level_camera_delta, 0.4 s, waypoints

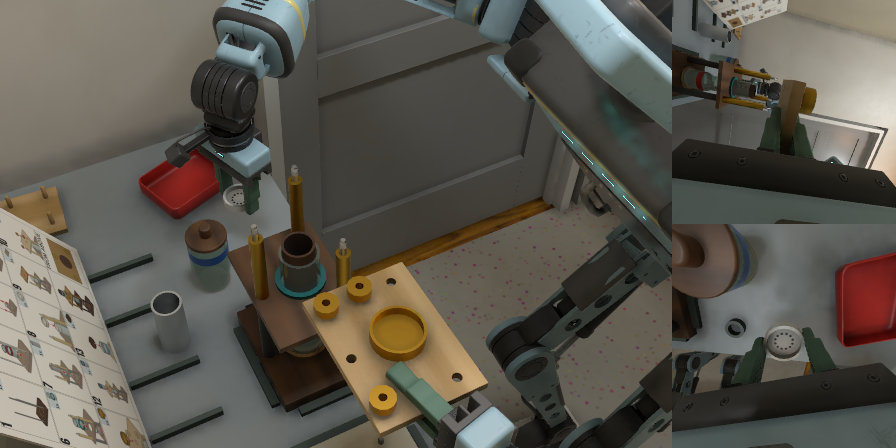R -156 985 915, 0 100 0, -73 0 69, 47. L 56 757 453, -64 0 77, 0 -100 1, 10. Camera 1066, -1 75 66, 100 1 0

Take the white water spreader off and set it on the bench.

R500545508500495500491 L500499500501500500490
